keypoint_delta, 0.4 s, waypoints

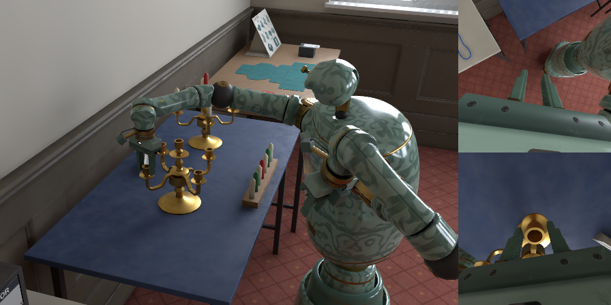R -249 806 1466, 1 100 0, -77 0 63, 43. L 205 602 937, -23 90 36, 84 -1 54, 26. Base. Camera 985, 2 45 89, 100 -3 0

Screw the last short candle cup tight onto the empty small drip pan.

R499501501514498555489500444 L500500500 B500500500
